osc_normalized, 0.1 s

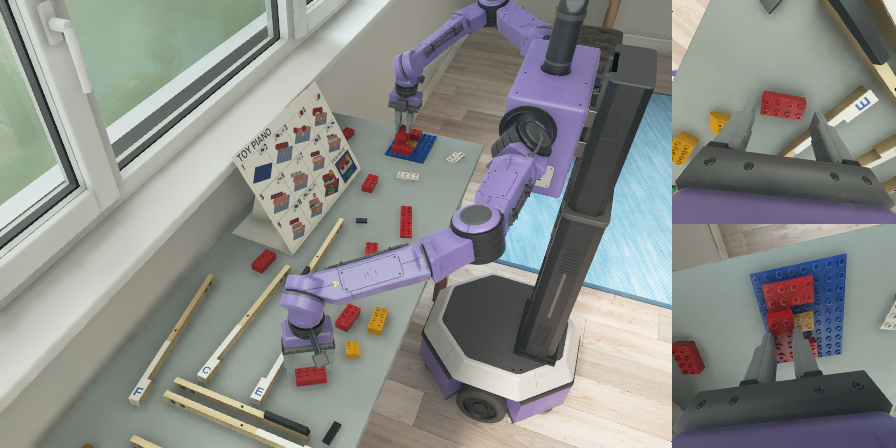R 459 -171 797, 0 0 -100, -100 -1 0, 24. L 346 745 784, 0 0 -100, 84 54 0, 71. Base. Camera 12 1337 1763, 31 -68 -66, -91 -41 -1

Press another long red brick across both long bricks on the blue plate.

[0.000, 0.000, -0.013, 0.000, 0.000, 0.000, 0.99, 0.000, 0.000, 0.000, 0.000, 0.000, 0.000, -0.52, 0.000, 0.000, 0.000]
